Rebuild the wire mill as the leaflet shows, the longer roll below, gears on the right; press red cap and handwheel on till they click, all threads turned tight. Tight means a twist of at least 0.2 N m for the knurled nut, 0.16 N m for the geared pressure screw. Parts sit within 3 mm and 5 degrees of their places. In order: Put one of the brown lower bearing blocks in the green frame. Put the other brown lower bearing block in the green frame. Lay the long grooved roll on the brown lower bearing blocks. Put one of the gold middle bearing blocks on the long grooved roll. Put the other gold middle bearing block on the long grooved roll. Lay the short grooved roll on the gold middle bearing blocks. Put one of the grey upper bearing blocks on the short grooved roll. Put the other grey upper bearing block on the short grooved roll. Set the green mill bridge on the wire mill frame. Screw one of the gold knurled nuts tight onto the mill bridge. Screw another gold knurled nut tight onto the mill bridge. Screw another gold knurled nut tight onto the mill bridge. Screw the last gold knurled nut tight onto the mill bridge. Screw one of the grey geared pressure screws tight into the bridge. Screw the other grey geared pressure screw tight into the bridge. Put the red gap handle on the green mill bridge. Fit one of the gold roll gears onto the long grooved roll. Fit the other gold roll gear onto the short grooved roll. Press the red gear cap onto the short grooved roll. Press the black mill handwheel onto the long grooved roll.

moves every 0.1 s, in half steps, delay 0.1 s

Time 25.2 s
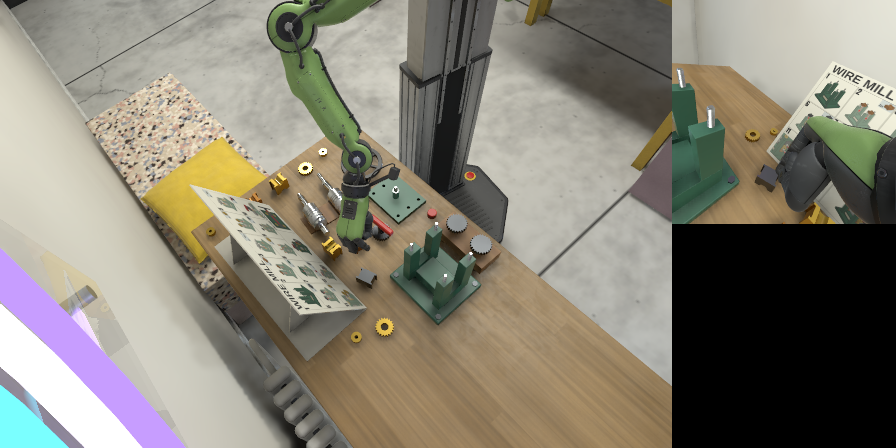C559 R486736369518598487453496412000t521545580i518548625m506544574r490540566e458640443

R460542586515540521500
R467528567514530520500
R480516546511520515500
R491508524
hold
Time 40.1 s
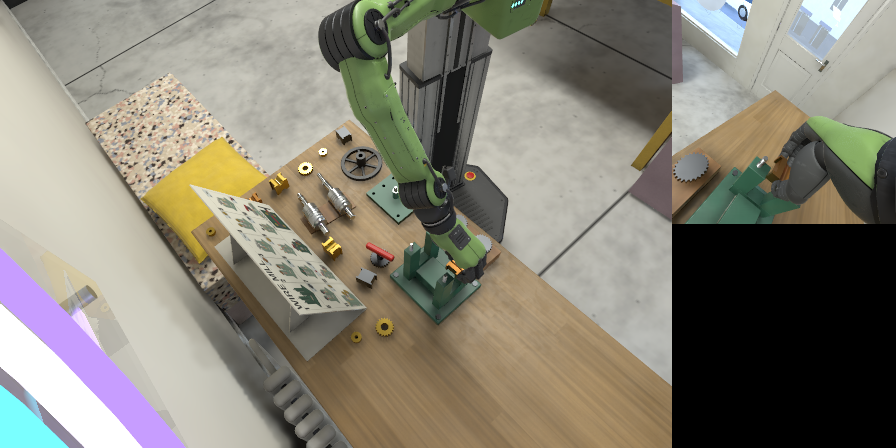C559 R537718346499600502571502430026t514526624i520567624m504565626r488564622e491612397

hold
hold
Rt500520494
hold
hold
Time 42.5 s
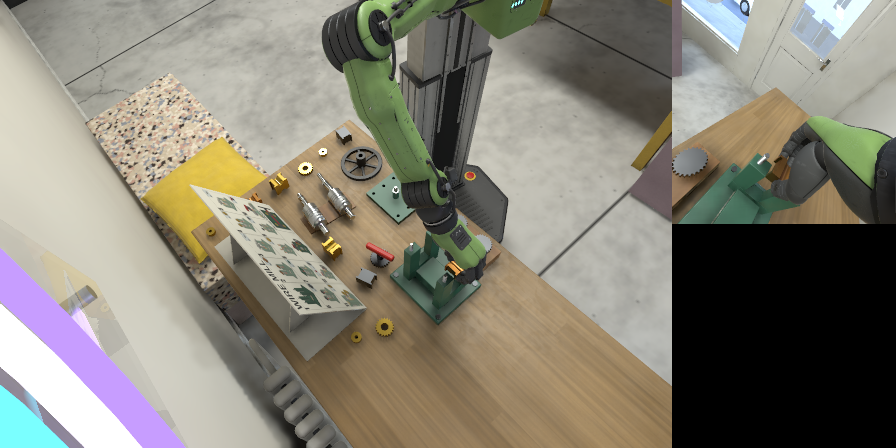C559 R537718346497600500572503431026t515526624i520568625m504565626r488564622e491612396

R503504501
R501506502
R500506500e498510501
R500506500e500510500
R502508499e500510500
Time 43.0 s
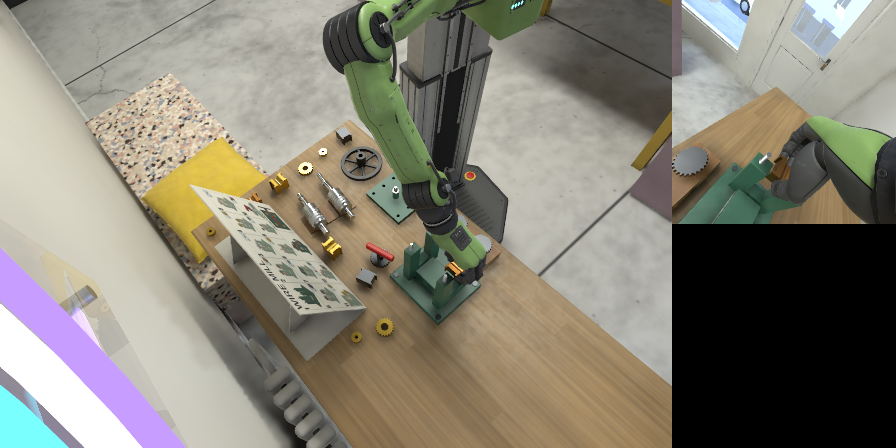C559 R537719346496600500572503431026t515526624i520568625m504565626r488564622e492613396

R502506499e500510500
R502506499e500508500
R500504500e500506500
R501504502e500506500
hold
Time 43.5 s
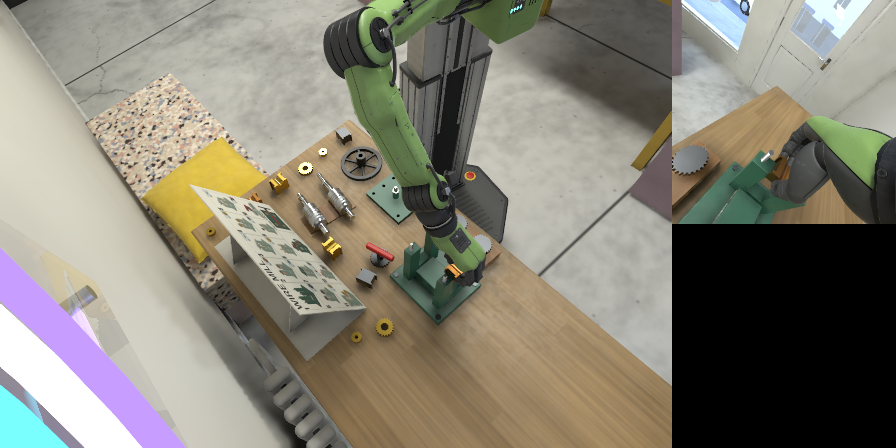C559 R537722346497600500572503431026t515526624i520568625m504565626r488564622e492616396

hold
R500498500
Rm500489495
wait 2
R500504500
R500516500e500518500
R500534500e502532499
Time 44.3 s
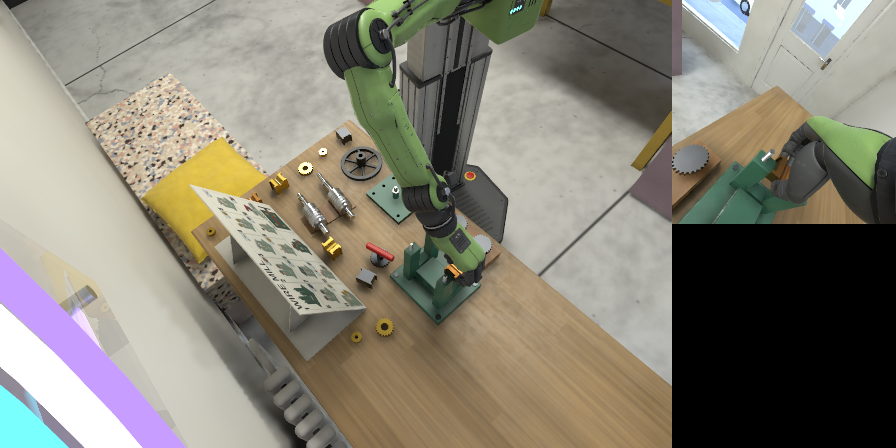C559 R537722346497600500572503431026t515526624i520568625m503565625r488564622e492616396

R500548500e505542497
R502556499e509546495
R502554499e507544496
R502550499e502544499
R500548500e500546500
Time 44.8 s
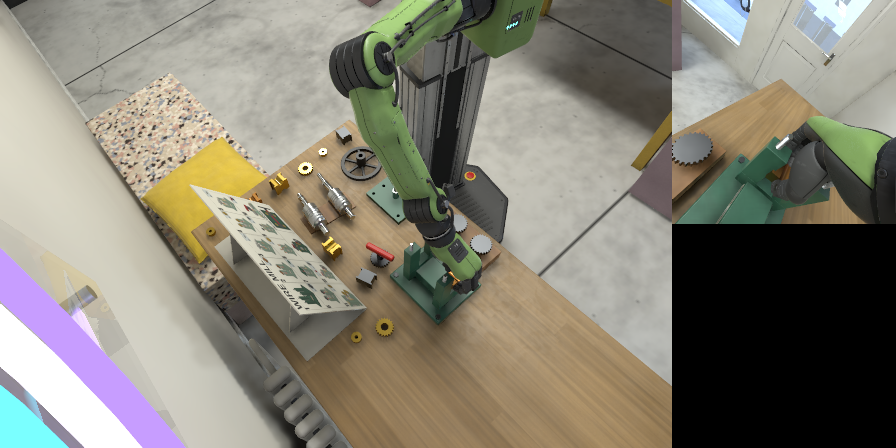C559 R537734346495600501572504430026t515526624i520568625m503565625r488564622e493627396

R500542500e497544502
R502528499e493536504
hold
hold
hold
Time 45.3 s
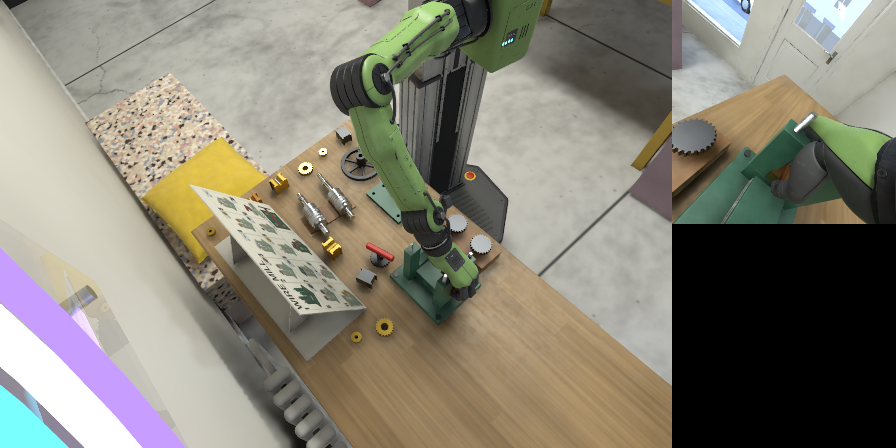C559 R537743346497600500572503431026t515526624i520568625m503565625r488564622e492637396

hold
hold
Rt499512497i500496499m501493497r500498499
R500500500t500502500i500499500m500499500r500499500
Rt500499500i500501500m500501500r500501500
Rt500498500i500503500m500503500r500503500
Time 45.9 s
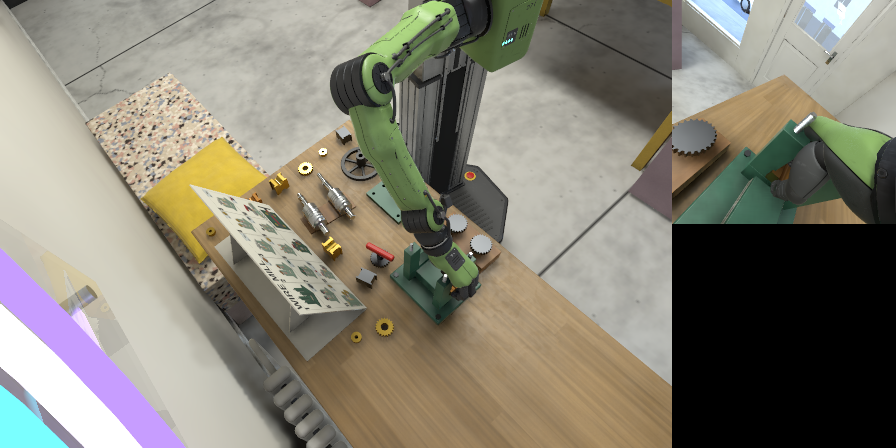C559 R537743346497600500572503431027t515525624i520568625m504566625r487564622e492637396

Rt500497500i500504500m500504500r500504500
Rt500496500i500505500m500507500r500507500
Ri500502500r500508500
Rt500498500
Ri500500501
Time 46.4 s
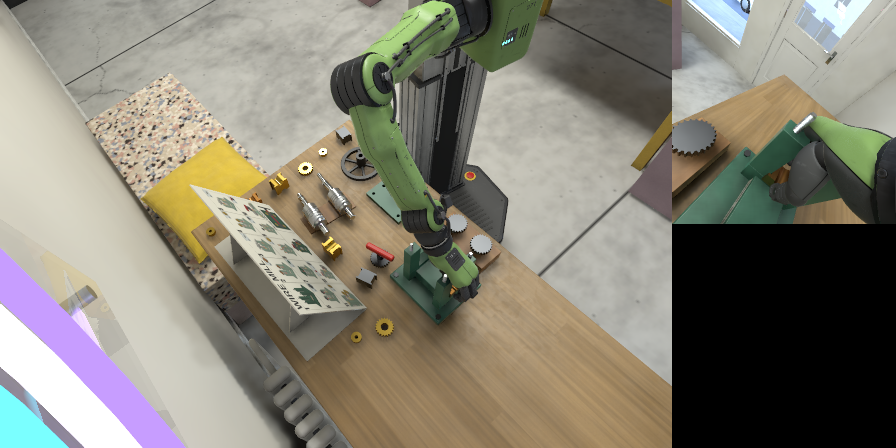C559 R537742346496600500572503431037t515521624i520573625m503573625r487572622e492636396

hold
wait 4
R501498502
R501488502e498488501
R500470500e500470500
R500454500e497458502
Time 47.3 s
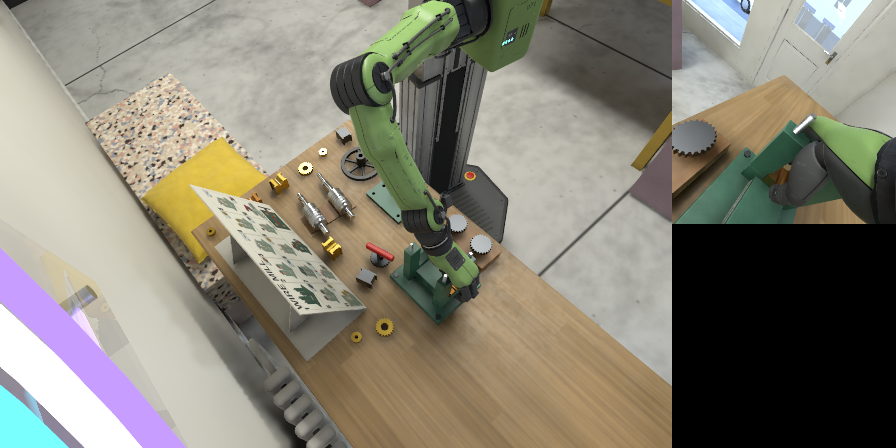C559 R537742346497600500572503431039t515520624i520573626m503574625r487575622e492636396

R499444503e493456504
R499442503e491456505
R498446501e495456503
R497452502e500456500
R498456504e502456499
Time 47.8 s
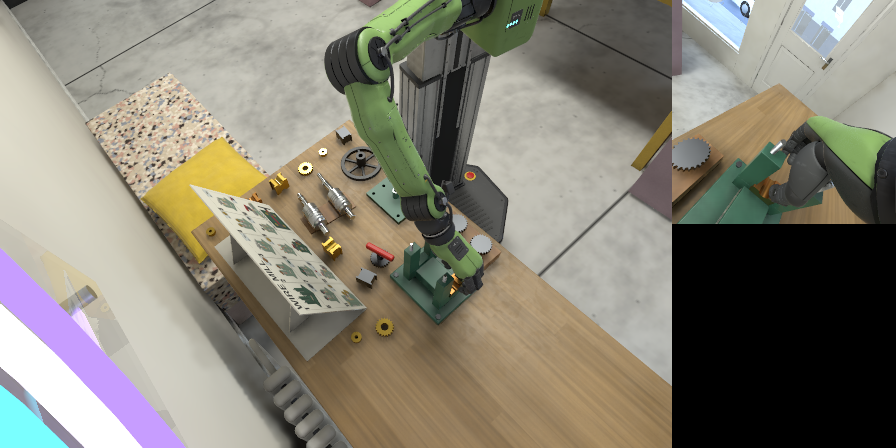C559 R537727346498600500572501431039t515520624i520573626m503574625r487575622e491621397

R499464503e505456497
R499476503e505472497
hold
hold
hold
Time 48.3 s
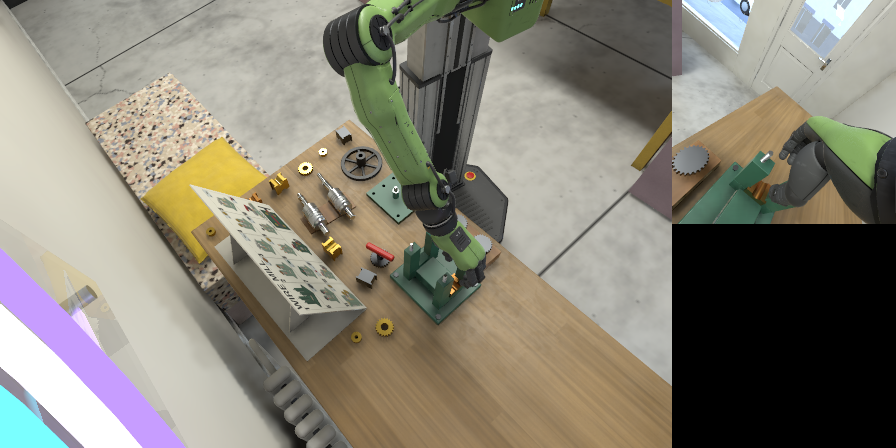C559 R537721346496600500572503431039t515520624i520573626m503574625r487575622e491615396

R502500499
hold
R500492500501498495500t500491500i501509500m501508500r500508500
R498480501502494487500t500483500i501517500m501517500r500516500
R495470496504488484500t500476500i500524500m500523500r500523500
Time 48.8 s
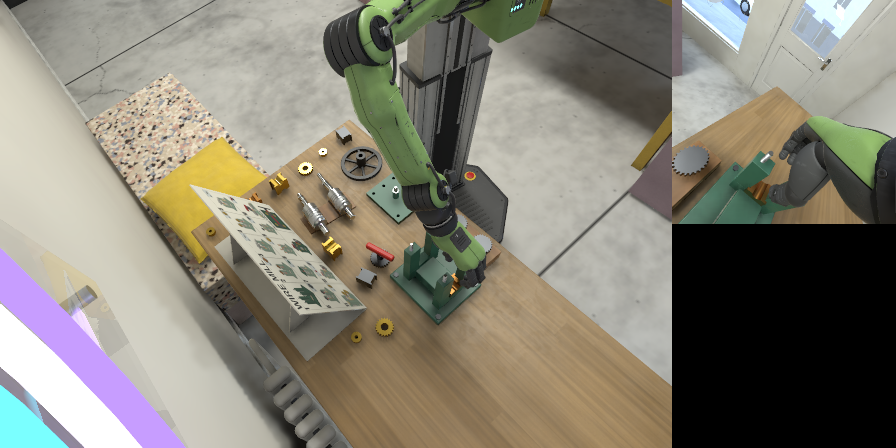C559 R537720346498600501572502431042t515518624i521575626m504576626r487576622e491615397

R490466494510484485500t500479500i500520500m500521500r500520499
R472478479511486496500
R446498459511490512500
R423510455510498513500i500501500r500502500
R405508465507510500500
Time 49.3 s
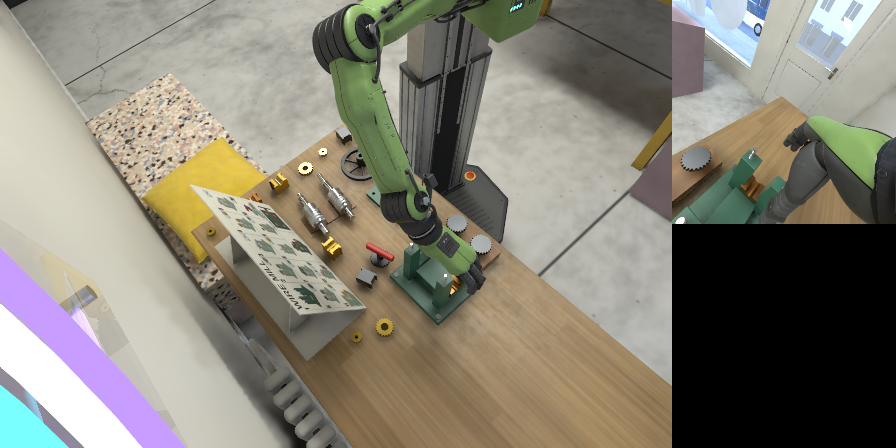C559 R530715342503600508580503440096t515492624i521602625m504602626r487602621e489616398

R393512491507512489500
R391518519510506485500
R399522538510500485500
R410524548510496485500
R411522554510496485500
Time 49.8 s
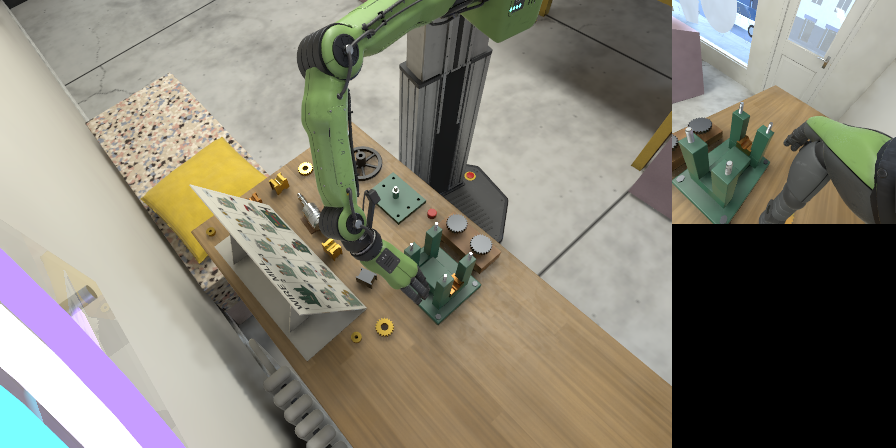C559 R504719342511598516577502436096t515491624i521602625m504603626r487603621e478627404

R407520554509502483500
R419516547505508485500
R444512535503508489500
R472506519503504494500
R492500507502502499500
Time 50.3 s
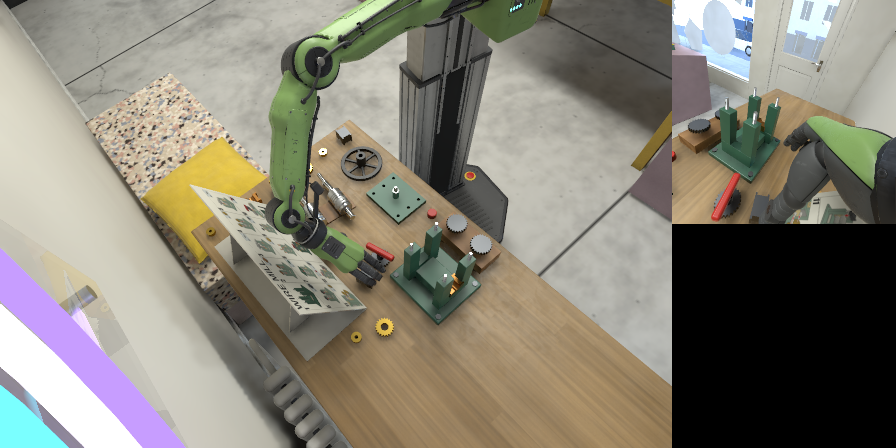C559 R483724355525594521575495434096t515491624i521602625m504603626r487603621e468638414

hold
R502500499
hold
hold
B500500505
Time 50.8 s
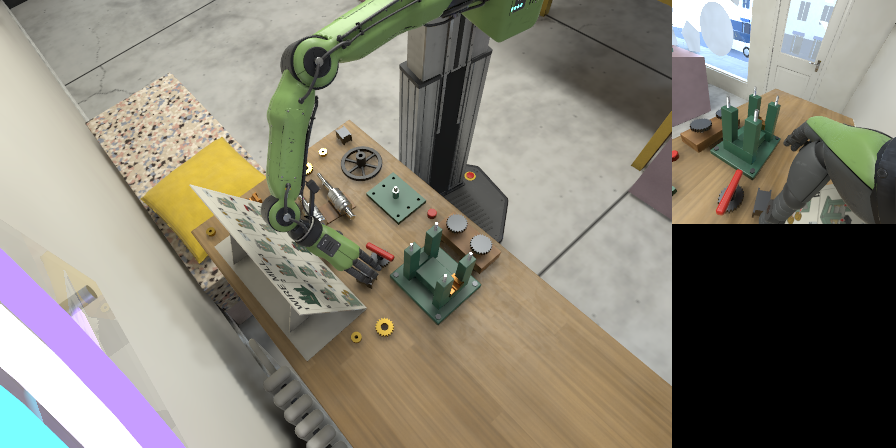C559 R482724356526594521574495433096t515491624i521602625m504603626r487603621e467639415

B500500517
B500500527
R503498498 B500500524
R502500499 B499500511
B492500501
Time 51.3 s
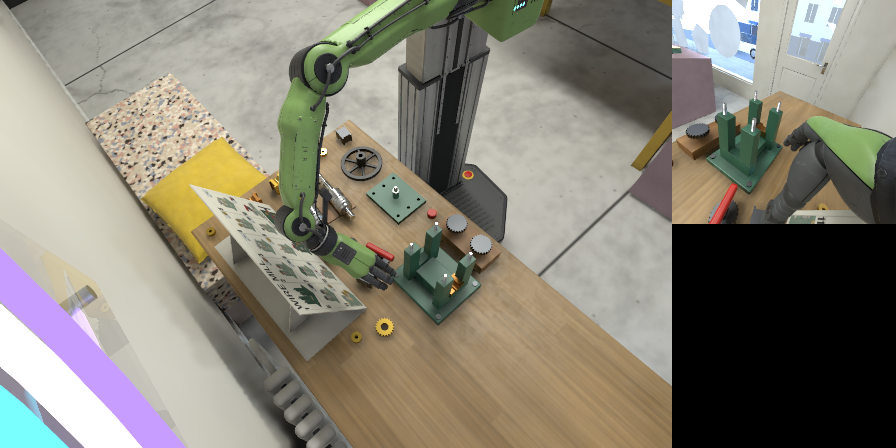C559 R491724351525594523578495437096t515491624i521602625m504603626r487603621e472639409

B481500498
B469500497
B459500497
B450500496
B442500496
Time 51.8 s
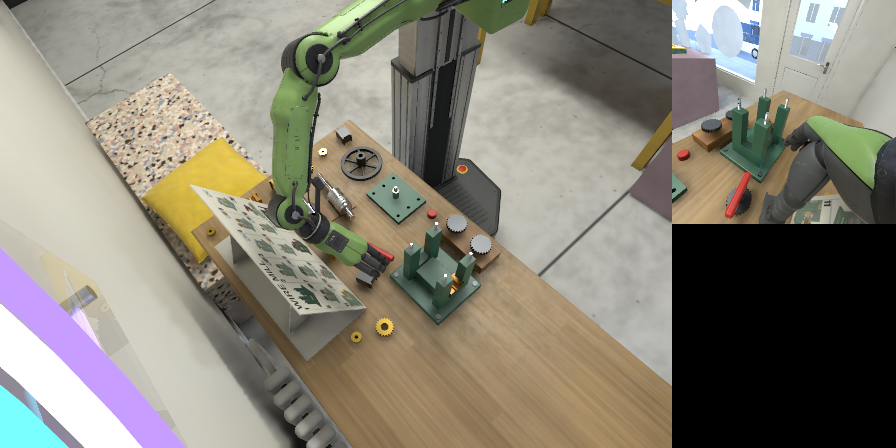C559 R484724361525594523578495437096t515491624i521602625m504603626r487603621e466639420

B437500495
B434500495
B433501495
B434501495
B438500497
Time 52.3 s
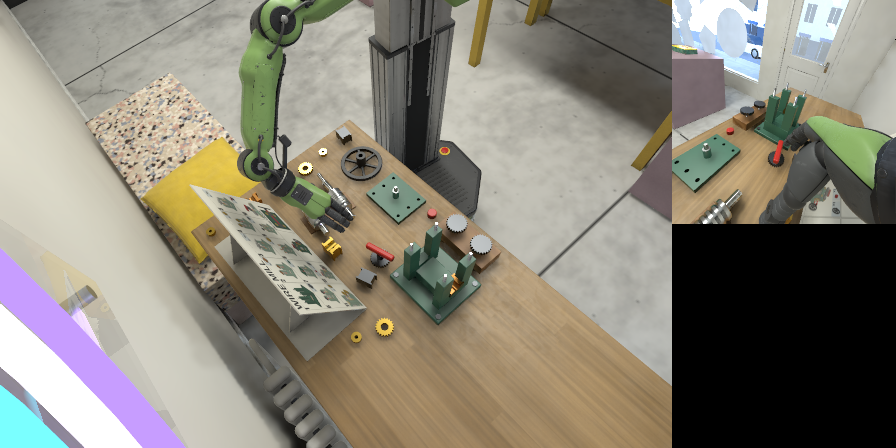C559 R464724392525594522577495436096t515491624i521602625m504603626r487603621e447639450

B445500498
B453500497
B462500497
B473500498
B485500498
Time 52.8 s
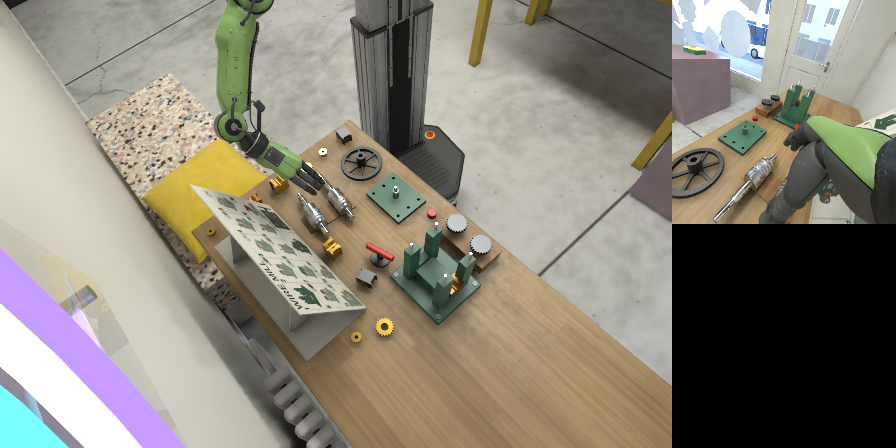C559 R448724417525594522576495435096t515491624i521602625m504603626r487603621e432639475

hold
hold
hold
hold
hold
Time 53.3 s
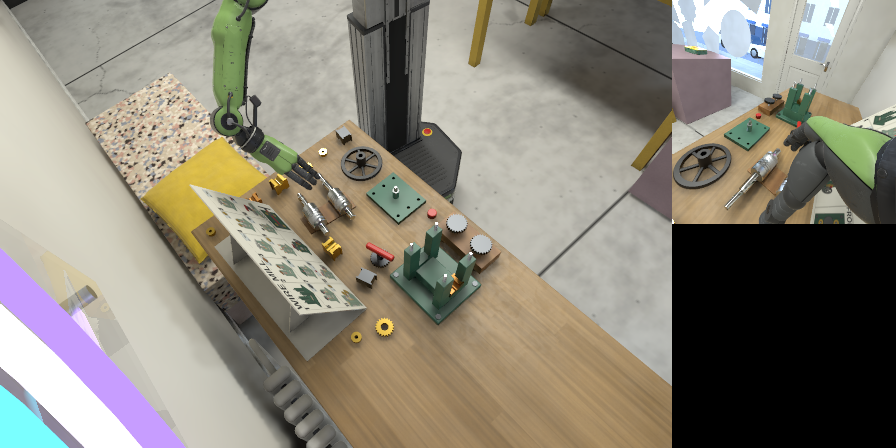C559 R446724420525594522576495435096t515491624i521602625m504603626r487603621e430639479

hold
hold
hold
R500502500
R501514502e500514500
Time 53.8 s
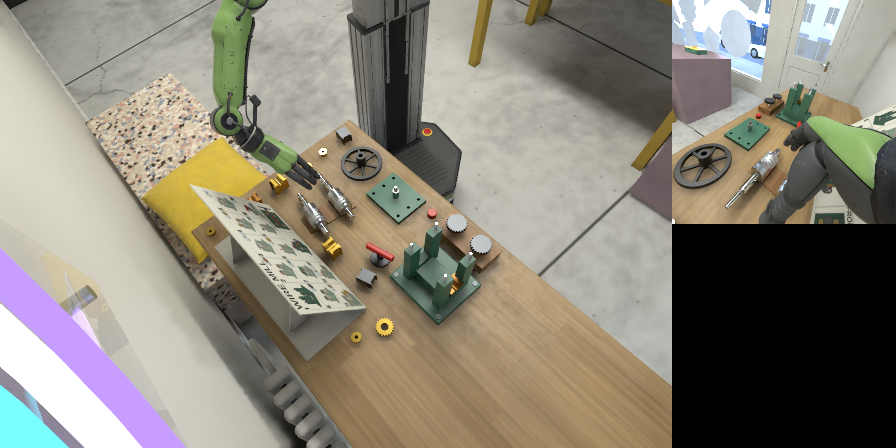C559 R446724420525594522576495435096t515491624i521602625m504603626r487603621e430639479

R501530502e500532500
R499544498e500542500
R498554497e498546501
R501558497e498548501
R502552499e498546501
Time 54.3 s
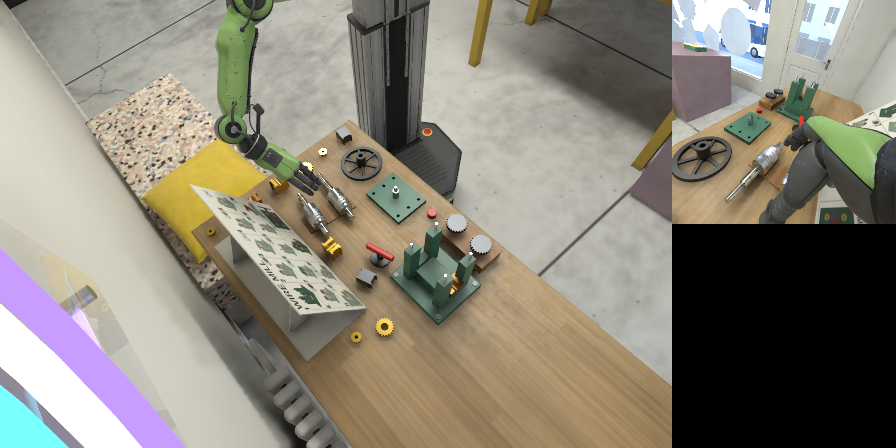C559 R446733420525594522576495435096t515491624i521602625m504603626r487603621e430647479

R499546498e500544500
R499546498e500544500
R501540497e502542499
R501526497e501532497
hold
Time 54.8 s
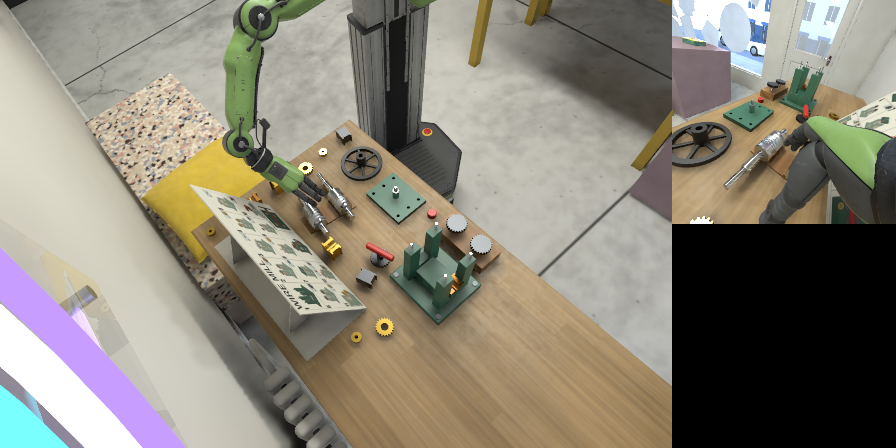C559 R446745421525594522576495435096t515491624i521602625m504603626r487603621e430660479

hold
hold
hold
hold
R482490501498502497500
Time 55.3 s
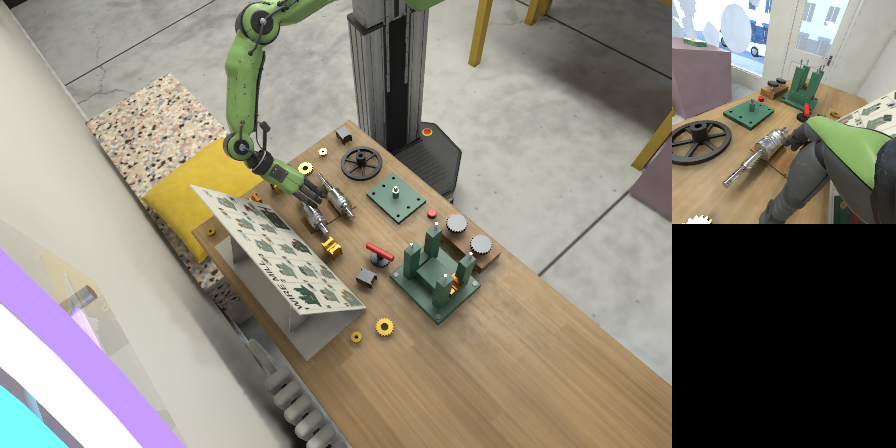C559 R446746420525594522576495435096t515491624i521602625m504603626r487603621e430662479

R461478504499502494500
R433476511500506496500
R413482521501508502500
R406496529504510507500
R408508537505512513500
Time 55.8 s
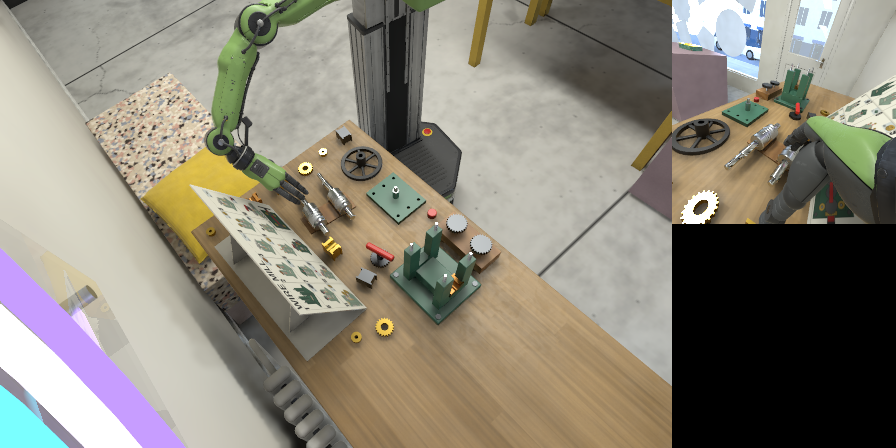C559 R433742422528594520573493432096t515491624i521602625m504603626r487603621e428664482

R410512545503510512500
R411510549497508511500
R411512542489508513500
R413516530482510517500
R434516513483508519500
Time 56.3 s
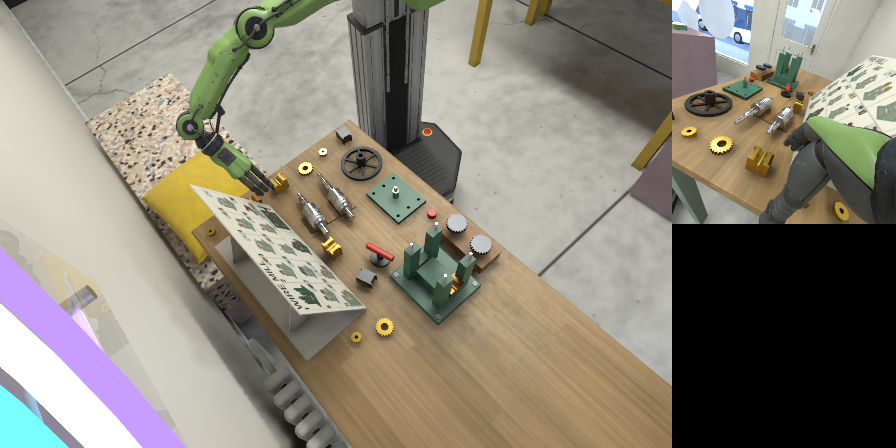C559 R408745433520596517567499426096t515491624i521602625m504603626r487603621e424670488

R457512502488506516500
R479506496
R494502497498502504500
hold
hold
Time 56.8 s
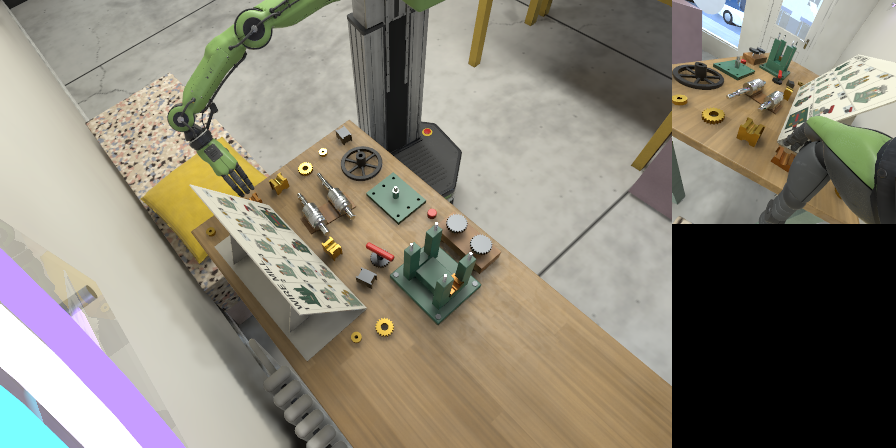C559 R397747434511599507563498423096t515491624i521602625m504603626r487603621e423672491

hold
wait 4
R502508499486498496500
R504518495475500493500
R508522491477502492500
R514522485484504496500
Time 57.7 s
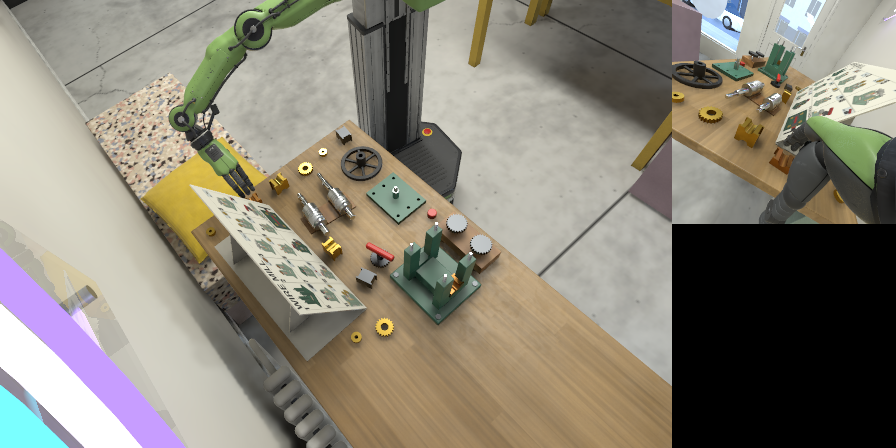C559 R398749433513599498563490423096t515491624i521602625m504603626r487603621e422675494

R517524481486506496500
R516526484486506496500
R510526490485506497500
R508524493487506498500
R505522497493506500500
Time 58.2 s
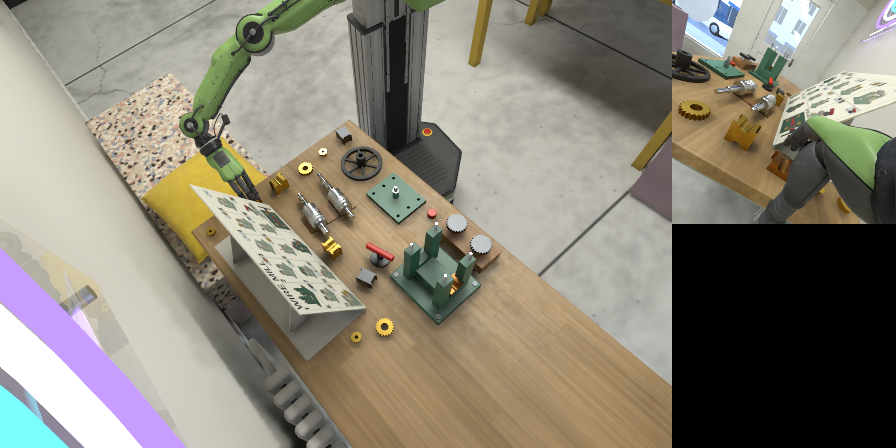C559 R401756429516597483559477423096t515491624i521602625m504603626r487603621e422682497

R504522500499504503500
R503520501500504504500
R501518502500504504500
R501512502
R501508502501502502500
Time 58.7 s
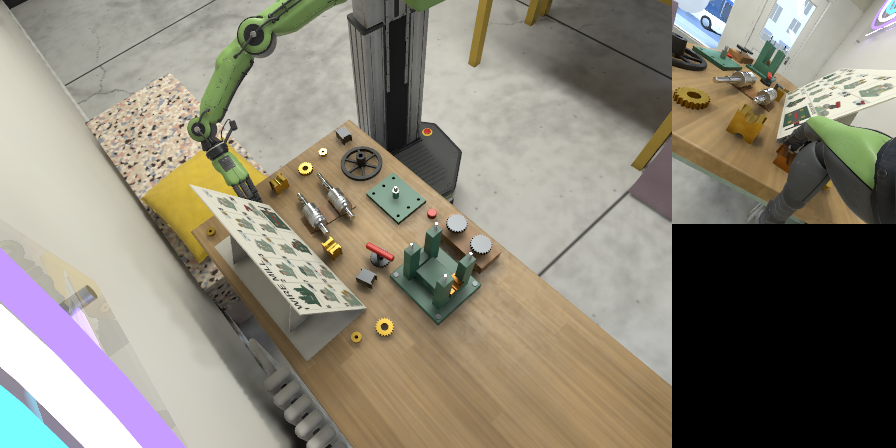C559 R402762429514597480556476421096t515491624i521602625m504603626r487603621e422685499

hold
R500504500501500502500
R499502503502500503500
R498500504504500502500
R497498506506500503500i500497500
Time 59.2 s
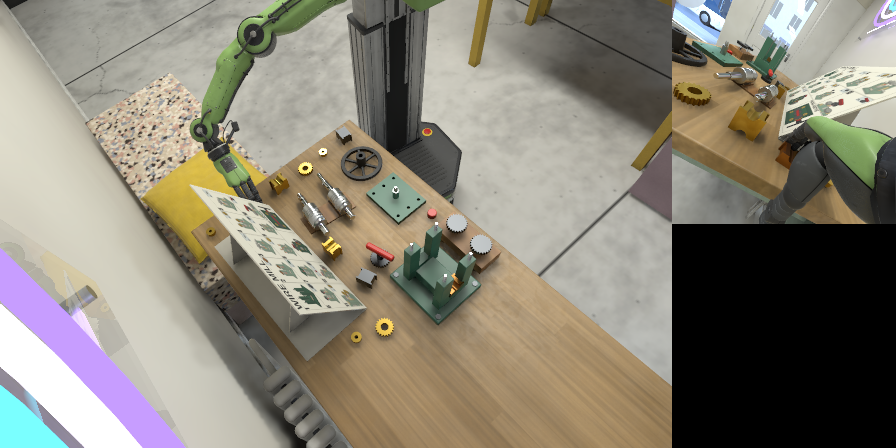C559 R402763429512597481556477420096t515491624i521604625m504603626r487603621e422684499

R493498508507498505500i500497501
R492498509510498506500i500497501
R492496509511498507500
R492494509513498506500i499497501
R493494511513498506500
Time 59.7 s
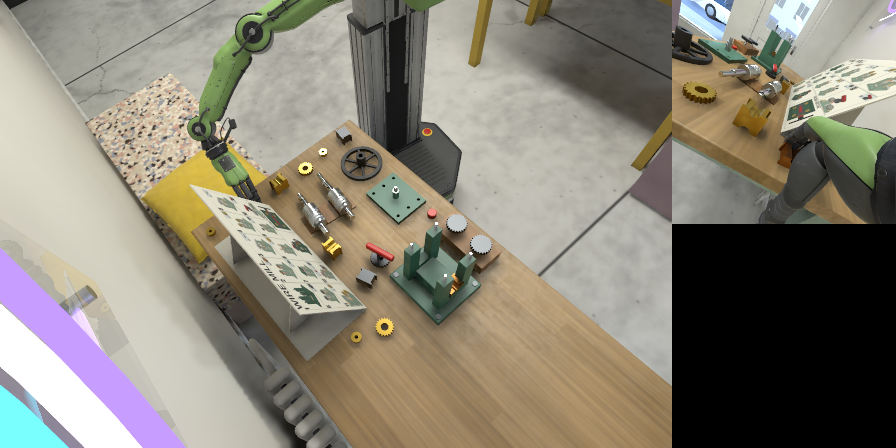C559 R400762431508599489558486420096t515491624i521603625m504603626r487603621e421681498

R493494511510498506500
R493494508510498506500i500499500
R494494506507500505500
R496496505506500503500
R499496503i501503499
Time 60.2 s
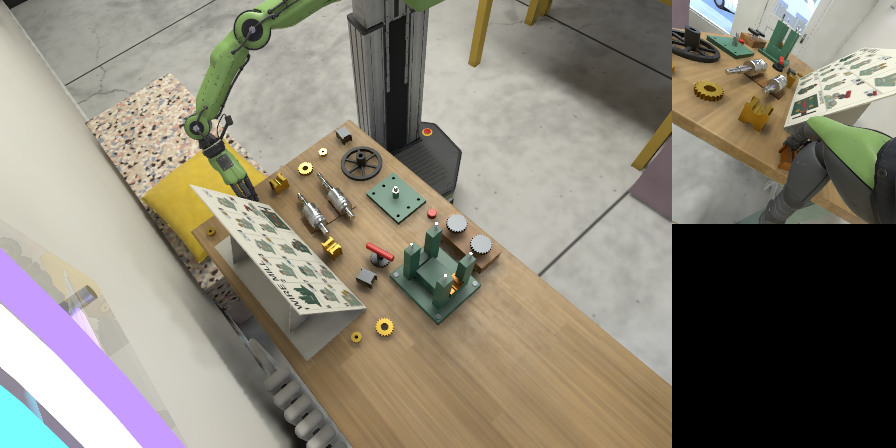C559 R398761434504600498560496420094t515491624i520598627m504603626r487603621e421676496

R502498499i501505498
hold
hold
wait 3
R504494495500498500500t500510501i500498499m500493500r500491500
R506486490499494503500t500514501i500495499m500489500r500487500
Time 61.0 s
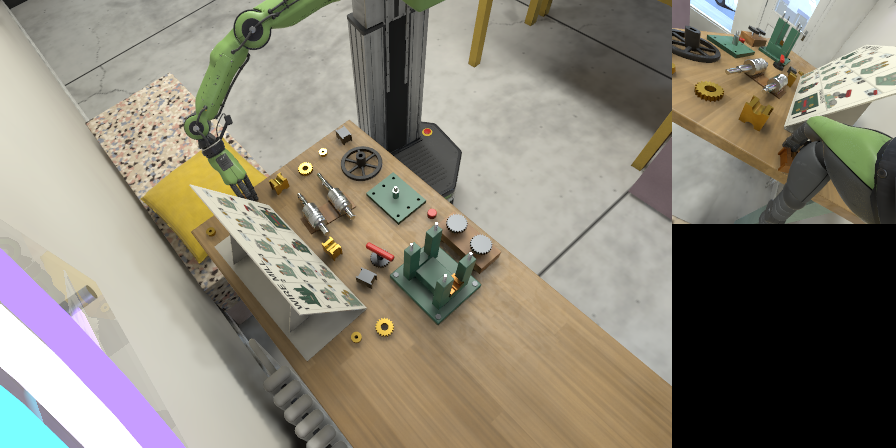C559 R398761434503600500560498420093t515492624i521597627m504603626r487603621e422676495

R505476488499490503500t500512500m500489499r500488500
R506470490500486500500t500509500i500497498m500489500r500501500
R506462490500482500500t500510500i500494499m500488500
R504458491501480502500t500511500i500490500m500488500
R504456491501480502500i500489500m500495500
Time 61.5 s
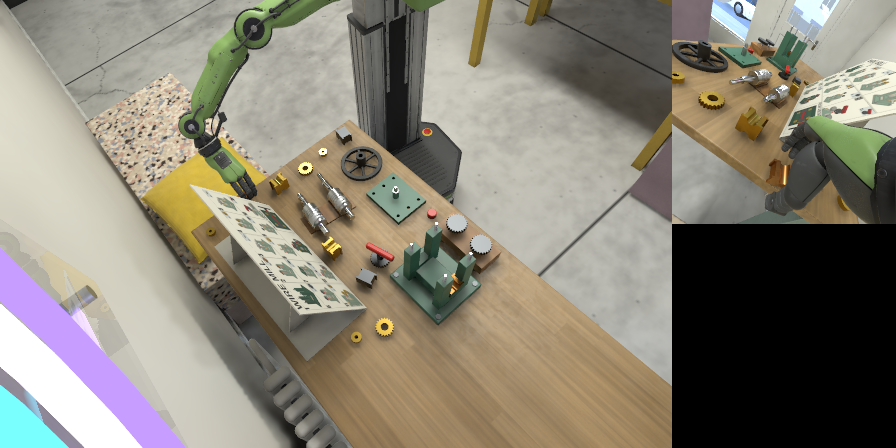C559 R399752430502600500571499429056t515513625i521586626m504582625r487596621e423672490

R507456492501480502500t500502500i500490500m500495500
R507458492498480501500t500502500i500496500
R503464494498482501500t500501500m500499500r500499500
R502472496499486503500t500509498i500496499m500497499r500498500
R503480498501492502500t500501499i500497499m500499499r500492500
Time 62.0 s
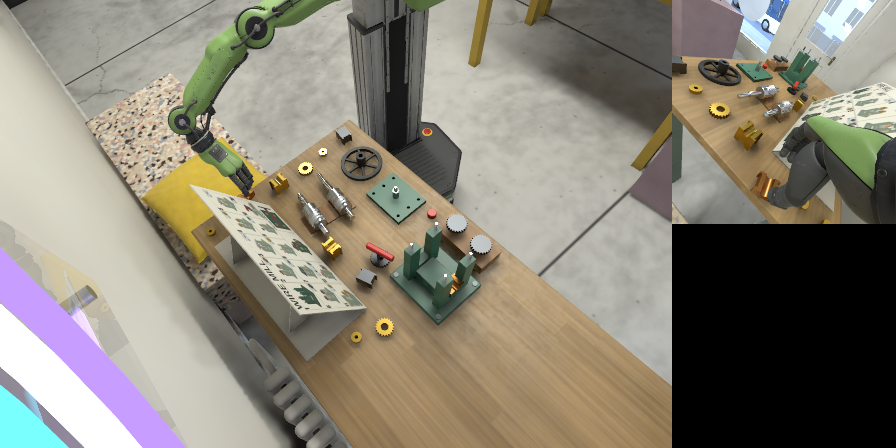C559 R400742428500600500581500441046t515517625i521578626m504577625r487596621e425669487

R502490499500496500500t501508499i500493499m500496500r500484500
Rt500496501i500501501m500501501r500486500
Ri500502501r500489500
hold
hold
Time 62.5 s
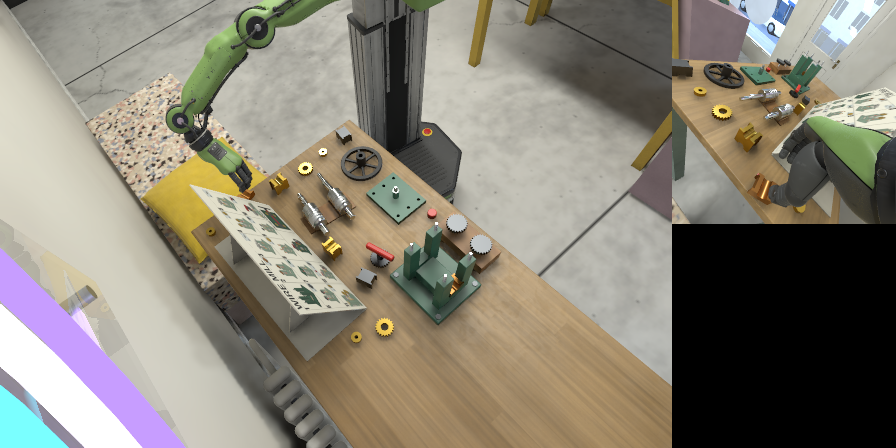C559 R400741428500600500583500444043t515518625i521575626m504576626r487578622e426668486

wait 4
R502502499
R502514499e500514500
R501532502e500532500
R498548501e498542501
R499554498e499546503
